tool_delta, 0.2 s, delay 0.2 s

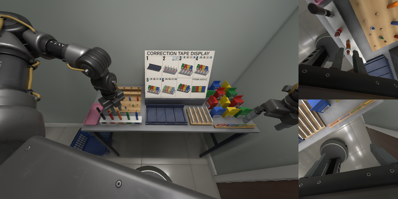R 478 386 198, 0 100 0, 96 0 -27, 110. L -179 461 318, 0 100 0, 69 0 72, 25. Camera 596, 0 76 65, 100 0 0

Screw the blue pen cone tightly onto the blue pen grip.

R500500500 L509511474500500393500
